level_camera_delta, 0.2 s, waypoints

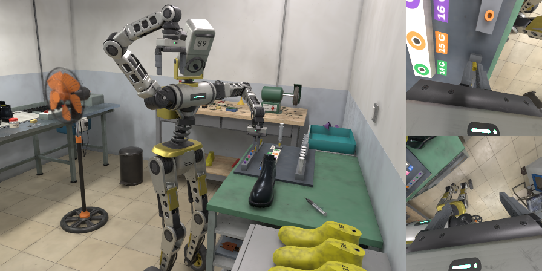R -122 108 1237, 0 100 0, -67 0 -74, 110. L 330 572 1740, 0 100 0, -94 1 35, 10. Base. Camera 624, 1 28 96, 100 -4 0

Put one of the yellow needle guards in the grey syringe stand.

L500493500500500500498
